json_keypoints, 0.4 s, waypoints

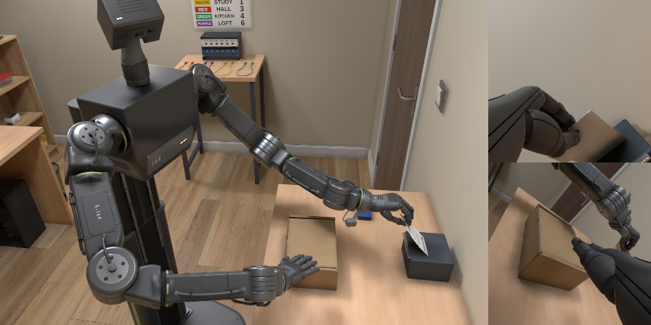R 521 -78 102, 4 22 -97, 14 96 23, 25, tips 46 87 62, 22 121 81, 4 129 85, -15 122 82, -33 103 72. L 727 226 157, 60 23 -77, -72 -27 -64, 0, tips 13 -38 103, 17 -46 105, 3 -47 105, -10 -44 102, -23 -44 92. Base. Camera 805 -687 912, -46 71 -54, 86 51 -6
{"right": {"points": [516.8, -104.6, 218.7, 518.2, -99.4, 96.7, 524.3, -56.2, 106.9], "thumb": [46.3, 87.4, 62.1], "index": [22.2, 120.7, 81.0], "middle": [4.0, 128.9, 85.3], "ring": [-14.8, 121.6, 82.3], "little": [-33.3, 103.2, 71.6]}, "left": {"points": [655.1, 199.2, 248.7, 720.1, 223.6, 150.3, 734.5, 228.9, 163.1], "thumb": [12.7, -37.7, 102.7], "index": [17.0, -46.2, 104.6], "middle": [3.5, -46.9, 104.6], "ring": [-10.4, -44.1, 101.7], "little": [-23.0, -44.2, 91.8]}, "base": [0.0, 0.0, 0.000]}

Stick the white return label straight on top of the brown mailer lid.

{"right": {"points": [517.7, -104.3, 218.4, 519.1, -99.0, 96.4, 525.1, -56.0, 106.5], "thumb": [46.5, 87.4, 62.1], "index": [21.3, 120.6, 81.2], "little": [-33.5, 102.8, 71.9]}, "left": {"points": [582.4, 165.0, 275.6, 654.5, 192.2, 183.1, 667.8, 197.2, 197.1], "thumb": [13.9, -46.1, 99.1], "index": [17.0, -38.2, 101.6], "middle": [3.7, -43.2, 102.9], "ring": [-10.4, -43.1, 101.7], "little": [-22.9, -44.2, 91.8]}}
